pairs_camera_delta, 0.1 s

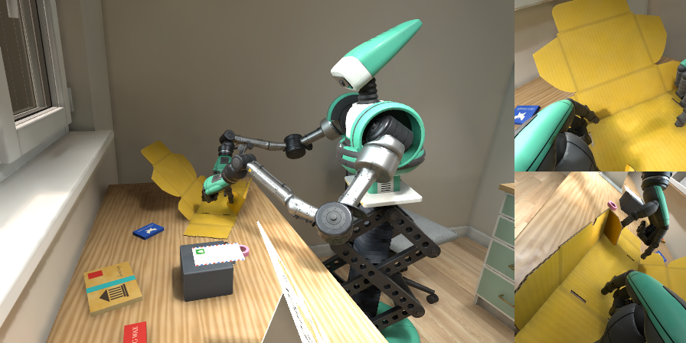R -127 73 1317, -5 95 31, -3 31 -95, 58, tips 16 -3 125, 15 96 125, 6 44 74, -10 40 66, -22 39 59. L -142 98 1119, 1 74 67, 99 6 -8, 57, tips 13 2 124, 15 -96 126, 6 -44 74, -9 -41 66, -21 -39 59. Base. Camera 495, 5 -95 -31

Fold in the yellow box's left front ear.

R: position x=+0 y=+11 z=+5 rotation rx=+0.2 ry=+0.0 rz=-0.5 grip=-1 thumb thumb_x=-3 thumb_y=+1 thumb_z=-1 index index_x=+1 index_y=+1 index_z=+0 middle middle_x=+0 middle_y=+0 middle_z=-1 ring ring_x=-1 ring_y=+0 ring_z=+0 little little_x=+0 little_y=+0 little_z=+0 | L: position x=-5 y=+5 z=-12 rotation rx=+0.1 ry=-0.4 rz=-0.1 thumb thumb_x=+3 thumb_y=+0 thumb_z=+0 middle middle_x=+0 middle_y=+0 middle_z=+0 ring ring_x=+0 ring_y=+0 ring_z=+0 little little_x=+0 little_y=+1 little_z=+1 | base forward=+0 left=+0 turn_left=+0.0
